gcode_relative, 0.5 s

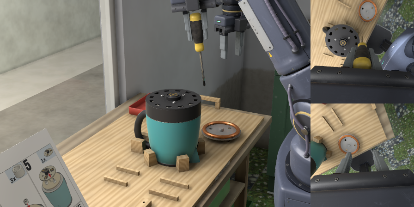R 426 -290 253, 0 0 -100, -43 -90 0, 50. L 438 -55 361, -9 -12 -99, -93 -33 13, 29. Base. Camera -36 1041 652, 45 -81 -38, -88 -48 -2

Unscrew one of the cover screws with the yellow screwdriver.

T2 G91 G1 X25.6 Y13.5 Z1.4 A5.6 B-4.5 C-40.1 S0.2
